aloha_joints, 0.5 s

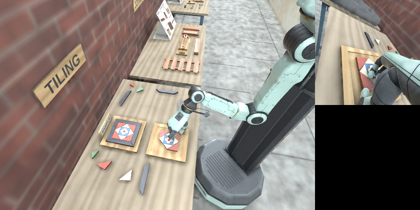R joints 36 -2 116 25 -86 -41, 483 -169 23, 0 0 -100, 99 15 0, 19, tips 22 29 129, 23 81 131, 8 54 76, -13 52 68. Torso joints 664. Base. Camera 861 268 894, -34 -59 -74, -87 49 0
[0.629, -0.036, 2.017, 0.439, -1.494, -0.707, 0.17, 0.022, 0.029, 0.129, 0.023, 0.081, 0.131, 0.008, 0.054, 0.076, -0.013, 0.052, 0.068, 0.664, 0.000, 0.000, 0.000]

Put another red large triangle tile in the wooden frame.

[0.629, -0.036, 2.017, 0.439, -1.494, -0.707, 0.22, 0.022, 0.025, 0.129, 0.022, 0.088, 0.131, 0.008, 0.053, 0.078, -0.013, 0.051, 0.070, 0.664, 0.000, 0.000, 0.000]
